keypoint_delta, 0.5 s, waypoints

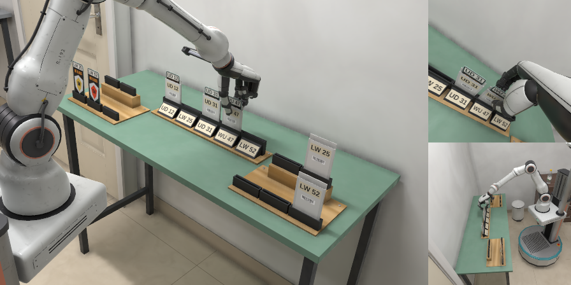R 95 637 1337, 4 100 5, 66 -6 75, 24, tips 21 44 177, 33 89 178, 10 89 178, -14 58 88, -30 54 81. Base. Camera 770, 3 50 86, 100 -5 0

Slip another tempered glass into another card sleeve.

R496442502498501497503500504t500500500i500500500m499500500r500500505l500501503 B500500500
